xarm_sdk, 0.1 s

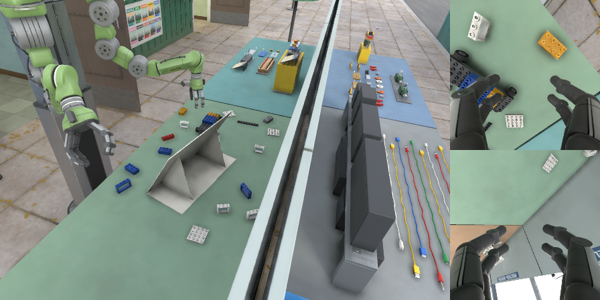R 563 -499 357, 63 -39 -67, 73 59 34, 60, tips 18 -38 146, 18 38 147, -18 38 147, -18 -38 147. L 476 367 100, 1 1 -100, -65 76 0, 83, tips 18 50 146, 18 -50 147, -18 -50 147, -18 50 146. Base. Camera 1110 -963 880, -25 75 -61, 94 35 5
right.set_servo_cartesian([562.9, -499.1, 357.1, 152.9, 41.2, 110.0])
right.set_gripper_position(404)
right.move_thumb(18.4, -38.3, 146.5)
right.move_index(18.4, 37.7, 146.6)
right.move_middle(-18.4, 37.7, 146.6)
right.move_ring(-18.4, -37.8, 146.5)
left.set_servo_cartesian([476.5, 367.4, 100.0, -179.9, 0.6, -139.2])
left.set_gripper_position(562)
left.move_thumb(18.4, 49.5, 146.4)
left.move_index(18.4, -49.8, 146.7)
left.move_middle(-18.4, -49.8, 146.6)
left.move_ring(-18.4, 49.7, 146.5)
base.move(0.0, 0.0, 0.0)

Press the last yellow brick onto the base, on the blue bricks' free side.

right.set_servo_cartesian([562.8, -499.2, 357.0, 152.9, 41.2, 110.1])
right.move_thumb(18.4, -38.5, 146.5)
right.move_index(18.4, 38.0, 146.6)
right.move_middle(-18.4, 38.0, 146.6)
right.move_ring(-18.4, -38.1, 146.6)
left.set_servo_cartesian([438.8, 369.2, 95.9, -180.2, 0.1, -156.4])
left.set_gripper_position(565)
left.move_thumb(18.4, 49.7, 146.4)
left.move_middle(-18.4, -49.6, 146.6)
left.move_ring(-18.4, 49.6, 146.5)
